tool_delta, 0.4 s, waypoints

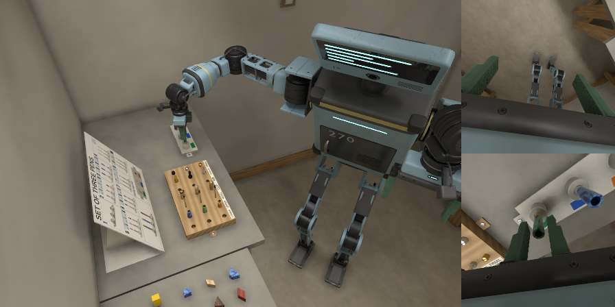R -226 902 1090, 0 100 0, -1 0 100, 27. L 394 576 445, 0 100 0, -85 0 53, 110. Base. Camera 988, -1 68 73, 100 2 0

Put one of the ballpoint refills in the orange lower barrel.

R499500494500500500500 L500499500500500500500 B500500500
